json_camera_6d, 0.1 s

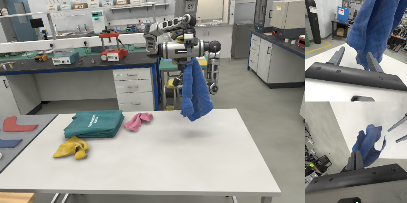R 191 -219 1162, 0 100 -3, 20 3 98, 2. L 254 -42 1361, 39 44 -81, -92 23 -32, 67. Base. Camera 1571, -8 -90 -42
{"right": {"position": [0.191, -0.219, 1.162], "rotation": [-0.980, 0.002, 0.198, 0.198, 0.026, 0.980], "gripper": 0.002}, "left": {"position": [0.254, -0.042, 1.361], "rotation": [-0.048, -0.867, -0.496, -0.919, 0.232, -0.317], "gripper": 0.067}, "base": [0.000, 0.000, 0.000]}

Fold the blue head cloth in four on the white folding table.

{"right": {"position": [0.191, -0.219, 1.162], "rotation": [-0.980, 0.002, 0.199, 0.199, 0.026, 0.980], "gripper": 0.003}, "left": {"position": [0.261, -0.035, 1.340], "rotation": [-0.048, -0.867, -0.495, -0.920, 0.231, -0.315], "gripper": 0.067}, "base": [0.000, 0.000, 0.000]}
